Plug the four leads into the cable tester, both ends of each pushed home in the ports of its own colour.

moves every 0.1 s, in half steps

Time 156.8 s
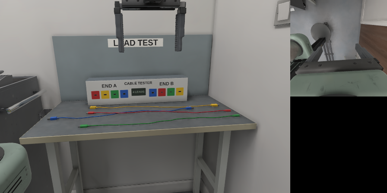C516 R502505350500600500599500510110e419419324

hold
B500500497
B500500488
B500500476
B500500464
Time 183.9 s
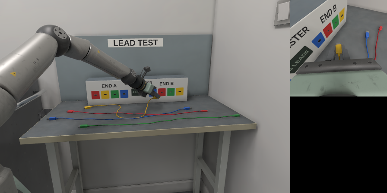C516 R511570496559558556569501427019e425497403

R408496493498464502500
R408496493500464500500
R408496493500464500500
R406496493500464502500
R406494493500466502500
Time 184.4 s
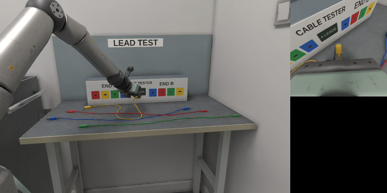C516 R485568494537558573589501455019e428479391

R406494491500466502500
R406496491500464502500
R411496489500464500500
R408496491500464500500
R408496491500464502500
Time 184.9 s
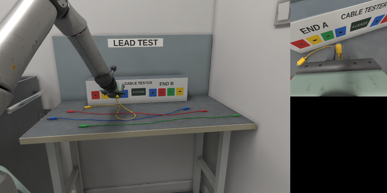C516 R458567492510558581599501488019e436471381

R412496491500466502500
R418498494500470502500
R438504514500478500500
R462508534498486500500
R482510536
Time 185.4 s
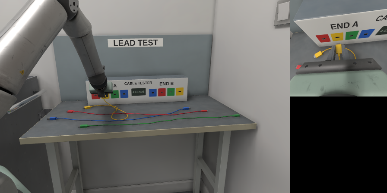C516 R441567496492558581600501509019e443473379

R495506528
R496504516
hold
hold
hold
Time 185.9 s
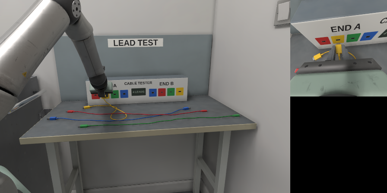C516 R440568499492558581600501509019e444475382

hold
hold
R501500506500498500500
R501498512
R498500516500498502500
R496500516
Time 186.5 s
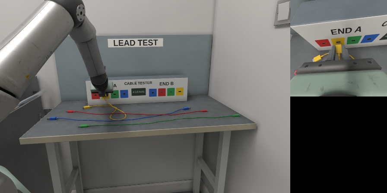C516 R440568501490559581599502510019e446477383

R498500518
R496500520
R493500527
R490502535
R490504537
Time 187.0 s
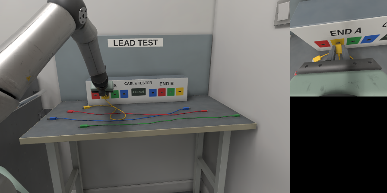C516 R440568502491561579600502509019e447479384

hold
hold
R496502516504498500500
R502500500502498500500
R502500496500500500500
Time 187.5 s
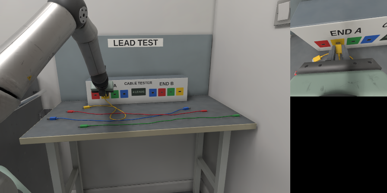C516 R440568502491560579599502510019e448478383

R500500498500500500500
R498500498502500500500
R500500496502500500500
R498498496504498500500
hold
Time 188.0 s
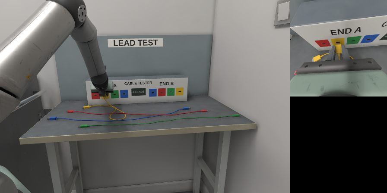C516 R440568501490559580599502511019e447477383

hold
hold
R498502502
R498502502500500498500
R500502502
hold
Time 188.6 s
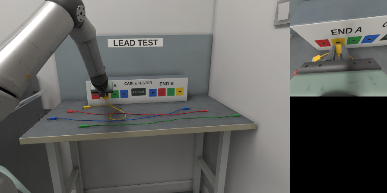C516 R440568501491559580599501511019e446477383

hold
hold
R500500504
R499498508498502502500
R497498512
R496502518
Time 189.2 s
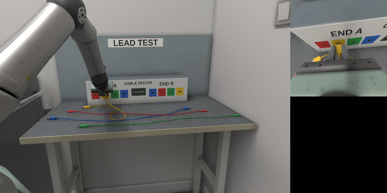C516 R440568503491560580599502510019e447478384

R496502524
R493504525
R494504519
hold
hold
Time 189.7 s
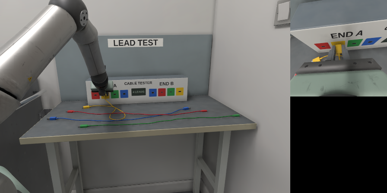C516 R440568504491560579599502510019e447480385

hold
hold
hold
R497502512
R500500504500502500500
R500500502
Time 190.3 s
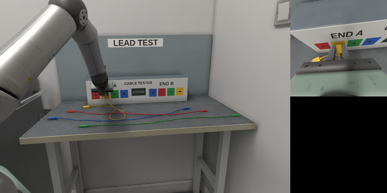C516 R440568504491560579600502510019e447479384

R498500502500500500517
hold
hold
hold
hold
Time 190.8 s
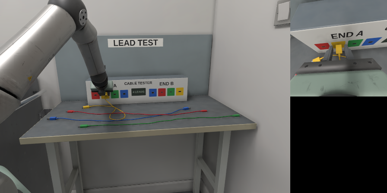C516 R439568504491560579600502510036e447479385

R500500500500500498500
R500502500501500494500
R500502500501500488500
R500502498502498480500
R500500498503498474500
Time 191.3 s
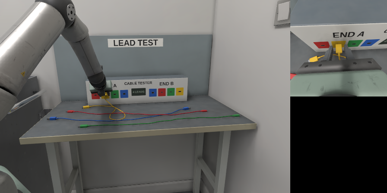C516 R440568504498560580599490511036e438477386

R500502498503500470500
R498502498503500466500
R500500500504500464500
R502500500504500464500
R500502500503502466500
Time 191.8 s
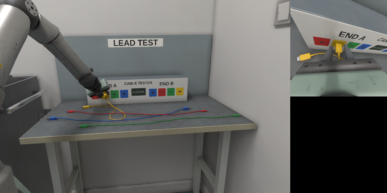C516 R440569504516556582590459511036e410478390

R500502500503502466500
R500502500506500464500
R502502498506500464500
R502502498503502466500
R502502498503502466500
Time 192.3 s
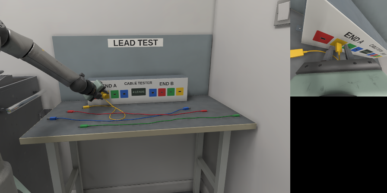C516 R440569503533545583572431508036e383489392

R502502500503502466500
R502500500505502466500
R502500500506500464500
R502502500504500464500
R502502498503502466500
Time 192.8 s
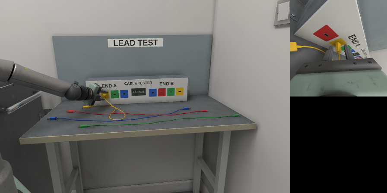C516 R440569503545528585545411506036e361512392

R502500498505502466500
R502500500505500466500
R502500500503500466500
R502500498503500466500
R502500498505500468500
